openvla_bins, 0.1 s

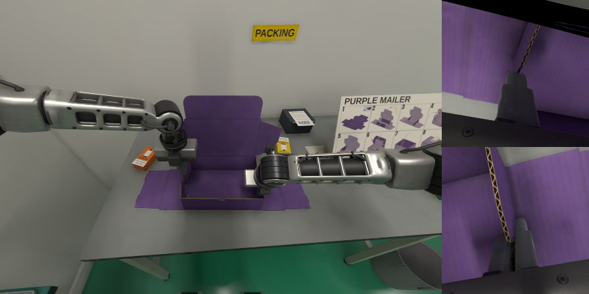R 123 130 559, 0 37 93, 100 0 0, 3. L -122 76 519, 1 70 71, 100 0 -1, 0. Base. Head 0 45. Camera 504, 0 -71 -71

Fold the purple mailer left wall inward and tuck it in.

128 128 128 128 128 128 1 128 128 128 128 128 128 1 128 128 128 128 128
